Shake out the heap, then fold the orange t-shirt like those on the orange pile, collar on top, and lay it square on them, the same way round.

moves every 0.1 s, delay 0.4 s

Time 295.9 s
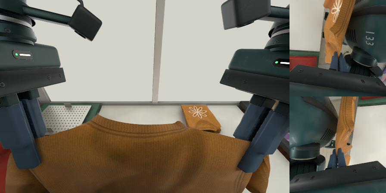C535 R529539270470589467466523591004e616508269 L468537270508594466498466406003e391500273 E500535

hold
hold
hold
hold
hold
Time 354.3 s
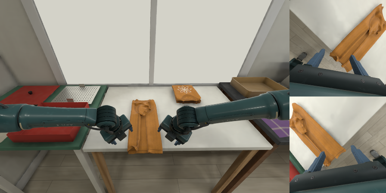C535 R527623342489591539573534441082e597539299 L476623343511591539573466559080e402552298 E500535

R494510497502517508500 L505510497502483492504
R494511498502516508500 L505510497502484493500
R494511498502515507503e499527497 L505510497502485493500
R494510499502514507500e499531495 L505511497502486493500
R495510499502513507500e500530493 L505511497503487493500
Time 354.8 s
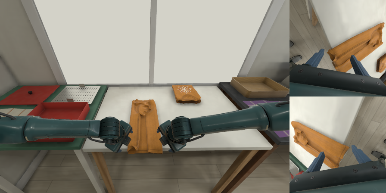C535 R524628341491588546545545423086e596549299 L478628341509588546544455578088e403560297 E500535

R495510499502512506500e499528493 L505510498503488494500e505522493
R495511499502510505500e498532490 L504510499502490495503e504526491
R495510500502508504500e499534487 L503511499501492496500e504523491
R497510500502506503500e499531486 L503511500502494497500e504519492
R498511501502505503500e497525488 L503511501502495498500e505518492
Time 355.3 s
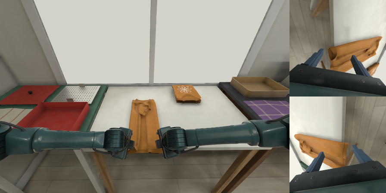C535 R521634340492585552517552416089e595564296 L481634340507585552517447583088e405570295 E500535

R498512503501504502500e496521490 L502511502501496498500e505518492
R498512505501504501500e495518492 L502512504501496498500e505516492
R499513506502503501500e495515493 L502513506502497499500e506514494
R499513507502503502500e495512495 L501512508502497499500e506512495
R498511508e494509497 L501511508501498499500e506509497
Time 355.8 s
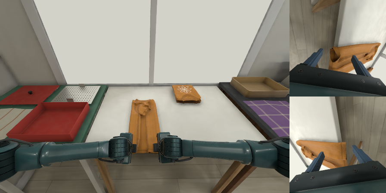C535 R519640340493583555505555417089e593579290 L483640340506583555504445583091e408581291 E500535

R498508508500502501500 L502508508
R499505508 L501505508501499500500
R499502507 L500503508
R500500507 L500501507
R500499505501500500500
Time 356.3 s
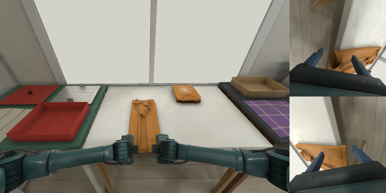C535 R518646344495582557499557418089e590585288 L484646344505582557499443582091e411586288 E500535

L500499501
hold
hold
R501500503 L500500504
R501500507 L500500507
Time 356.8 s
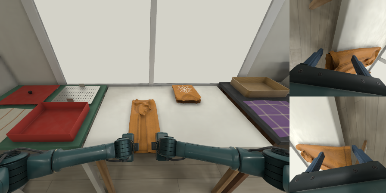C535 R518646347495582557499557418089e589585288 L483647346504582557498443582091e412586289 E500535

R500500508 L500499507
R499500507 L500499506
L500500504
R500499501
hold
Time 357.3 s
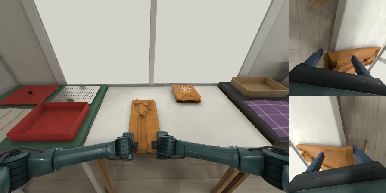C535 R518646349495582557499557418089e589585289 L483646349504582558499443582091e413586289 E500535

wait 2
R500500499500500500494 L500499499500500500492
R500499497500500500483 L500499498500500500481
R500499496 L500499497
R500499497500500500483 L500499496500500500480
R500498497 L500498496
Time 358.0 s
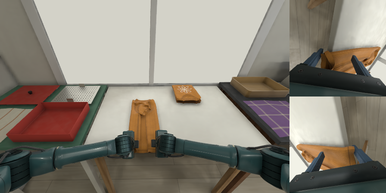C535 R518646350495582557499557418088e588585289 L483646350504582558499442582091e413586290 E500535

R500498496500500500490 L500498496500500500490
R500498496 L500498496500500500490
R500498496500500500489 L500498496500500500490
R501498496 L500498496
R501498496500500500490 L500498496500500500490
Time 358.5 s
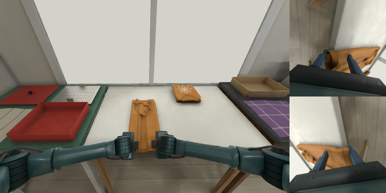C535 R518645348495582557499557418054e589585289 L483645348504582558499442582054e412586289 E500535

R500498496 L500498496
R499497497500500500490 L500497496499500500490
R500498496 L500497497
R500497497500500500490 L500497497500500500490
R500497497 L500498497
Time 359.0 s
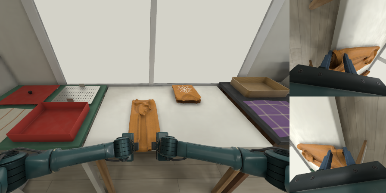C535 R518644346495582557499557418035e590585288 L483644345504582558498442582034e411586289 E500535

R500497498500500500491 L500498497500500500491
R500499497 L500499497
R500500497 L500500497500500500495
R500500497 L500500498
L500500498
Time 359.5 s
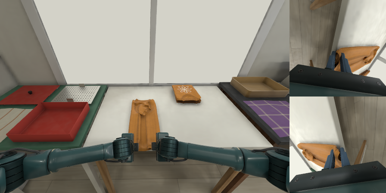C535 R518643344495582557499557418009e591585288 L484643344505582557498443582008e411586288 E500535

hold
hold
R500499500
L500500500
hold
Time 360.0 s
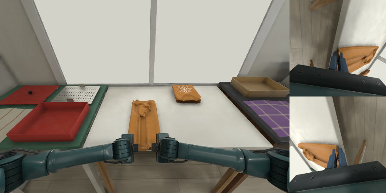C535 R518643343495582557499557418007e591585287 L484642343505582557498443582005e410586288 E500535

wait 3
R500497501498500500500 L500497501498500500500
R500493501496500500500 L500493501496500500500
R500490502495500499500 L500490502495500500500
R500489503494499499500 L500489503494500500500
R500488503494499500500 L500488503494500500500
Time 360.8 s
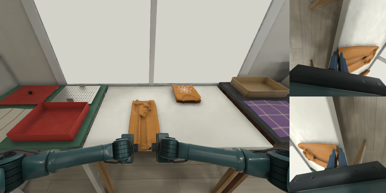C535 R518642343495582557499557418007e591584288 L484642343505582557498443582005e410586288 E500535

R500487503493500500500 L500487503493500500500
R500487503493500500500 L500487503493500500500e502488509
R499487504492500500500 L500487504492500500500
R500487505491500500500e495487510 L500487505491500500500
R500487506491500499500 L500486506491501500500
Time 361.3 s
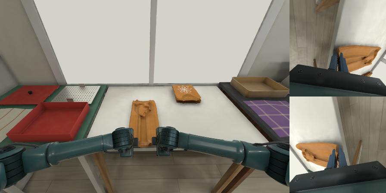C535 R518636344495588548499548412007e591580291 L484637344505588548498452588005e411582291 E500535

R500486508490500499500 L500485508490501500500
R500485509489499499495 L499485509488500501500
R500484510489499499500 L499485510488500501500
R500485510489500499500 L500485510489500501500
R499487508490500499500 L500487508490500500500
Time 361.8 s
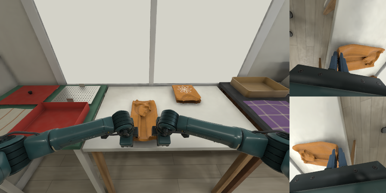C535 R518629347495594533499533406007e588574296 L483629347505594533499467594005e414576296 E500535

R499489507491500500500 L500488507492500500500
R500494504495500500500 L500494504495500501500
hold
L500500499500500500500
hold
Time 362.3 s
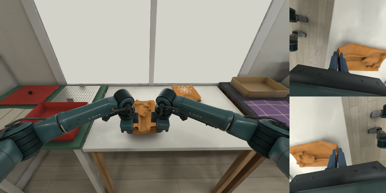C535 R518621352496599513500513401005e581569301 L483621352504599513499487599005e420570302 E500535

hold
hold
hold
hold
L499501501
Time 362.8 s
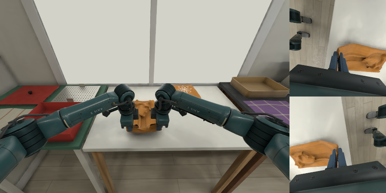C535 R518620352496599511500511401005e580568302 L483620352503599511499489599005e421570302 E500535

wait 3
B503500500
B512500500
B524501500
R500501502499500500500 B536501500
B546501500
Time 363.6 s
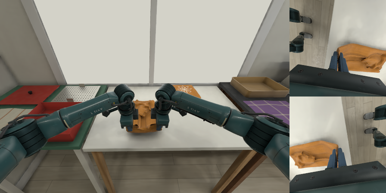C535 R518620353496599511500511401005e580568302 L483620353503599511499489599005e421570302 E500535

B554501500
B560501500
B563501500
B564501500
B562502499
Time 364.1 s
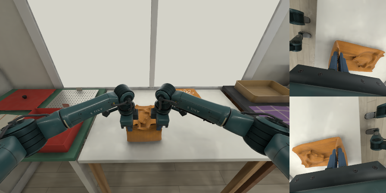C535 R518620353496599511500511401005e580568302 L483620353503599511499489599005e421570302 E500535

B558502499
B552501500
B543501500
B533501500
B522500500
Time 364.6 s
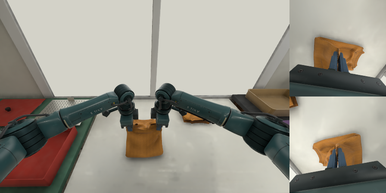C535 R518620352496599510500510401005e580568301 L483621352503599510499490599005e421570302 E500535

B510500500
hold
R500499498
hold
hold
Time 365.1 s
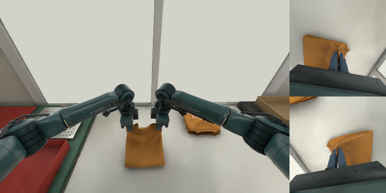C535 R518620352496599510500510401005e580568301 L483621352503599510499490599005e421570301 E500535

hold
hold
hold
hold
hold
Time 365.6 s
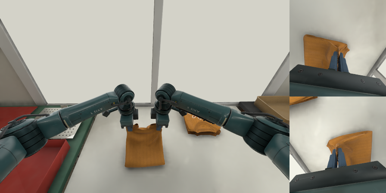C535 R518620352496599510500510401005e580568302 L483621352503599511499489599005e421570302 E500535

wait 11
R500503500 L500503500
R500510500e500509500 L500510500e500509500
R500518500e500518500 L500518500e500518500
R500523500e500523500 L500523500e500523500
R500523500e500523500 L500524500e500523500
R500521500e500522500 L500521500e500522500
R500515500e500517500 L500515500e500518500
Re500508500 Le500509501
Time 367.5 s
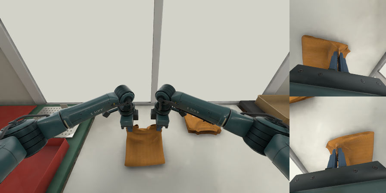C535 R518621352496599510500510401005e580570302 L483621352503599511499489599005e421571302 E500535

R500501500
hold
hold
hold
hold
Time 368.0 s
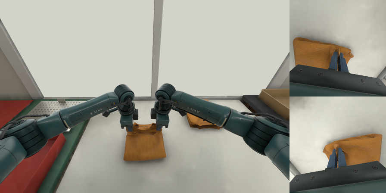C535 R518620352496599510500510401005e580568302 L483620352503599511499489599005e421570302 E500535

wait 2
R500502502497500500500 L500502502497500500500
R500503504493500499500 L500503504493500500500
R500503505491500499500 L500503505491500500500
R500504506490499499500 L500504505490500501500
R500505506490499499500 L500504506490501501500
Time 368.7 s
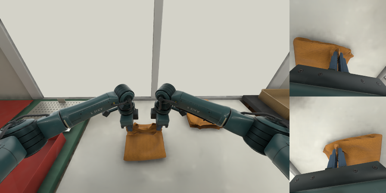C535 R518620352496599510500510400005e579568302 L483621353503599510499490599005e422570302 E500535

R500505506491500499500 L500504506490501501500
R500505505492500499500 L500505505491500500500
R500504504493500499500 L500504504494500500500
R500504503495500499500 L500503502496500500500
R500504502497500500510 L500503501497500500510
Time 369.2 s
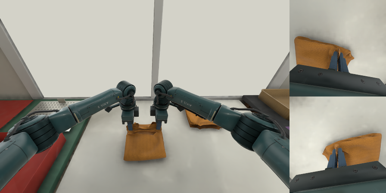C535 R518623355498600492501492400005e569566305 L483623355502600492500508600005e431568305 E500535

R500503502 L500503502
R500501503500500500504 L499502504500500500506
R500501504 L499501505
R501501505500500500512 L499501505500500500511
R501501506 L500501505
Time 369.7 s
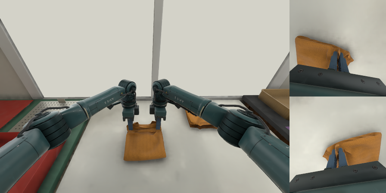C535 R518625357498598482501482402015e563565306 L483625357502598483500517598015e437567306 E500535

R501501506500500500514 L499501506500500500513
R501501506 L499501506
R501502506501500500512 L499501506500500500513
R501502506 L500502507
R501502506500500500507 L499502507500500501507
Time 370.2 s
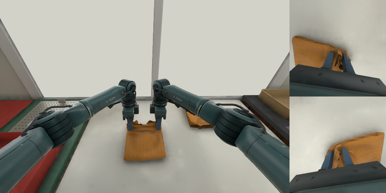C535 R518625360498598482501482402033e559564307 L483625359502598482500518598032e440566307 E500535

R500502506 L500502505
R500502504500500500497 L499502503
R500503502500500500490 L500503502
R500503501500500500490 L500503501
R500504500500500500509 L500504500
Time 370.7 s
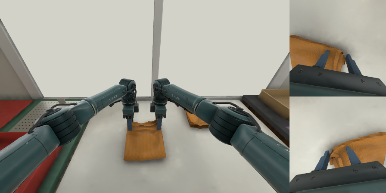C535 R519626363498598482501482402055e555563307 L482626363502598482500518598054e445564307 E500535

R500504500 L500504500
R500504500 L500504500
R500503500 L500504500
R500503500 L500504500
R500503500499500500500 L501503500499500499500
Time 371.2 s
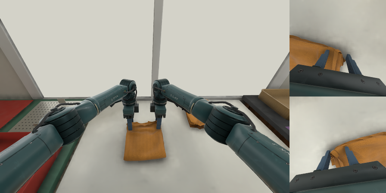C535 R519628364498598482501482402054e553563307 L482628363501598482500518598054e447564307 E500535

hold
R499501500
L500501500500500500500
hold
hold
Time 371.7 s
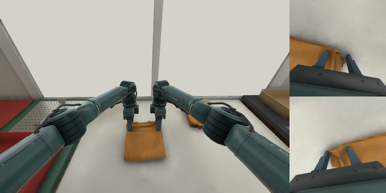C535 R519629364498598481501481402054e551563307 L482629364502598482500518598054e448564307 E500535

L501502500
hold
R500502500 L500503499
hold
R500503500 L500504500
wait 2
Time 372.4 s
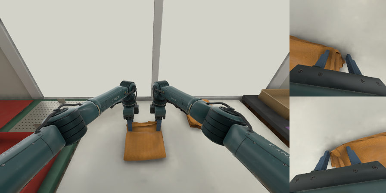C535 R519630364498598482501482402054e551564307 L482629364502598482500518598054e448564307 E500535

R500503499499500500494 L500504498499500500495
R500503498499500500490 L500504497499500500489
R500503496499500500490 L500503495498500500500
R500502495498500500490 L500503494498500500493
R500502495 L500503494498500500500
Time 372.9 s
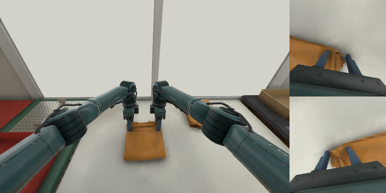C535 R519630364498598482501482402054e551564307 L482630364502598482500518598050e448564307 E500535

R500502496498500500490 L500502495498500500493
R501501496 L500502495
R500501497499500500495 L500502496498500499494
R500501497 L500501496
R500501497499500500493 L500501497499500500493
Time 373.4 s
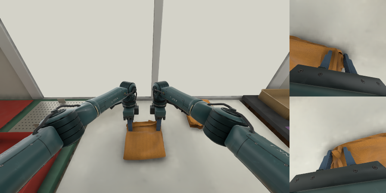C535 R519630362498598480501480402029e553564307 L482630362502598480500520598030e446565307 E500535

R501501496 L499501497
R501501496499500500493 L499501497499499501493
R500501497 L500501497
R500501497499500500495 L500502497499500500494
hold
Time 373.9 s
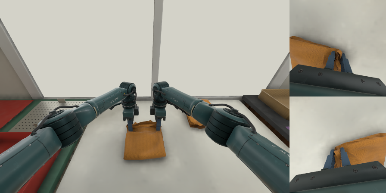C535 R519629360498598478501478402019e555565307 L482630360502598479500521598018e445566307 E500535

R501502498499500500495 L499502498499500500495
R500503499498500499495 L499503499498500500495
hold
hold
R501503500
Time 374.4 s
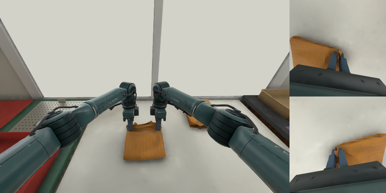C535 R519629359498597477501477403008e556565307 L482629359502597477500523597008e444566307 E500535

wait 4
R501499499500500500500 L499499499500500501500
R501495498 L499495498
R500492497 L499492497
R500490497501500500500 L499490497501500500500
R500488497 L499488497
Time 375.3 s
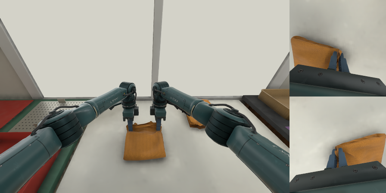C535 R519629359499597476501476403008e555565307 L482629359503597476500524597008e445566307 E500535

R501487497 L499487496
R501486496 L500486496501500500500
R500486496501500500500 L500486497
R500486497 L500486497
R500487497 L500487497500500500500
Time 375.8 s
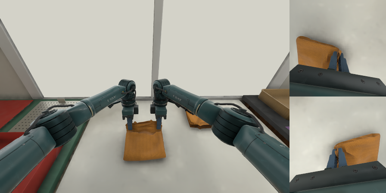C535 R519624357499597477501477403007e560564307 L482624357502597477500523597007e439565307 E500535

R500488497500500500500 L500488497
R500489497 L500489497
R500490497 L500490497501500500500
R500492497500500500500 L500492498
R500495499
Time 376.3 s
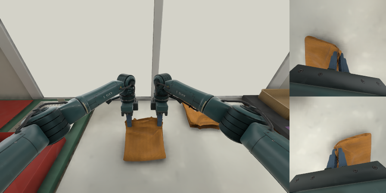C535 R519616355499598478501478402007e565562307 L482616355502598478499522598007e435563307 E500535

L500499499
hold
hold
hold
hold
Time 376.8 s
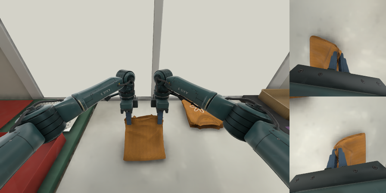C535 R519612354499598479501479402007e566561307 L482612354502598479499521598007e434562307 E500535

R500501499
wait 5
R500495497501500500500 L500495497501500500500
R500490494502500500500 L500490494
R500487493502500500500 L500487493502500500500
R500486492502500500500 L500486492502500500500
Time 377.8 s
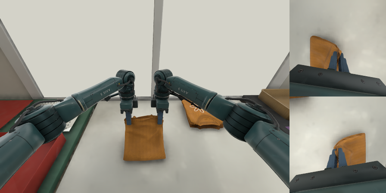C535 R519612354498598479501479402007e566561307 L482612354502598479499521598007e434562307 E500535

R500484491502500500500 L500484491502500500500e488491500
R500483491502500500500 L500483491502500500500e488487501
R500482491502500500500e512488500 L499483491502500500500e489486501
R500482491502500500500e512486500 L500483491502500500500e489485500
R501482492502500500500e511485500 L500482492502500500500e491486500
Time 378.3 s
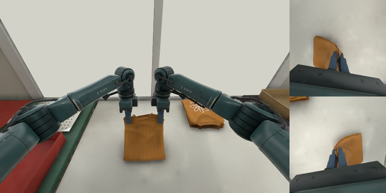C535 R519606351499598482501482402007e572559306 L482606351502598482499518598007e428560307 E500535

R500482493502500500500e510484500 L500481493502500500500e493485500
R500482495502500500500e507486500 L500482495502500500500e493483500
R500482496502500500500e505489500 L500482497503500500500e495485500
R500483498502500500500e504487500 L499483499503500500500e498489501
R500483500502500500500e504483500 L500482500502500500500e496485499
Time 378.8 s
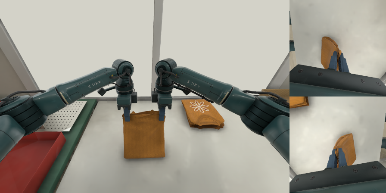C535 R519597346499599487501487401007e578552306 L482597346502599487499513599007e422552307 E500535

R500482501503500500500e503484500 L500482500502500500500e497480500
R500481501503500500500e502486500 L500482501503500500500
R500481501503500500500e502485499 L500481501503500500500
R500481502503500500500e503481499 L500481502503500500500e498484498
R500481502503500500500e502483499 L500481502503500500500e500480499
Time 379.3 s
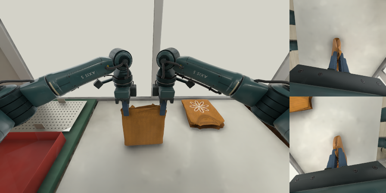C535 R519587345499600491501491400007e580544306 L482587345502600491499509600007e420543307 E500535

R500481501503500500500 L499481502503500501500e499483498
R500481502503500500500 L500481502503500500500
R500483502502500500500e502485497 L500483502503500500500
R500483501502500500500e501480497 L500484501503500500500e499486498
R500485501503500500500e501485497 L500485501e499482497
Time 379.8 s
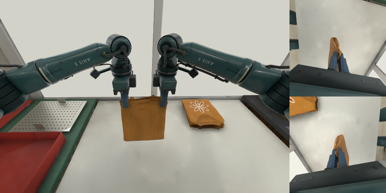C535 R519576346498600497501497400007e580536306 L482576346502600497499503600007e420535307 E500535

R500487501 L500486501502500500500
R501489501502500500500 L500489501502500500500
R500493501 L500493501
hold
hold
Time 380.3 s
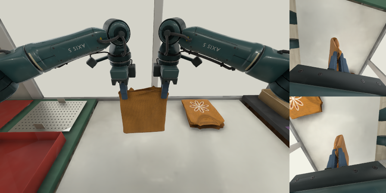C535 R519567347498600502501502400007e581529305 L482567347502600502499498600007e419527305 E500535

hold
R500500500
hold
hold
B500499500
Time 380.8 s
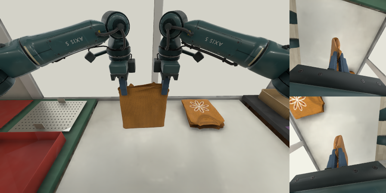C535 R519565347498600503501503400007e581528305 L482565347502600503499497600007e420526305 E500535

B500497500
B500493500
L500500500 B500489500
B500485500
B500481501
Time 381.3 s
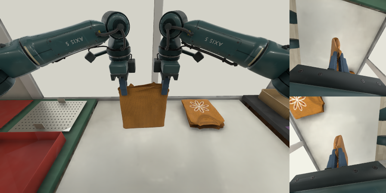C535 R519565347498600503501503400007e581528305 L482565347502600503499497600007e420527305 E500535

B500478501
B500475500
B501472500
B501470501
B501468501
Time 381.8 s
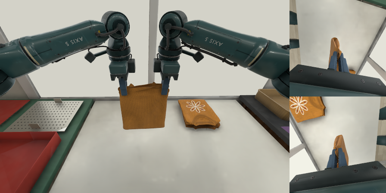C535 R519565347498600503501503400007e582528305 L482565347502600503499497600007e421527305 E500535

B500466501
B500464501
B501463501
B501462500
B501462500
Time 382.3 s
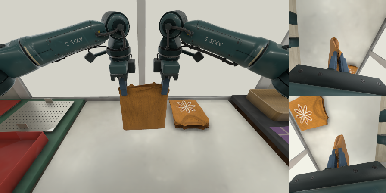C535 R519565347498600503501503400007e583528305 L482565347502600503499497600007e422527305 E500535

B501462501
B501462501
B500463501
B500465501
B501466501
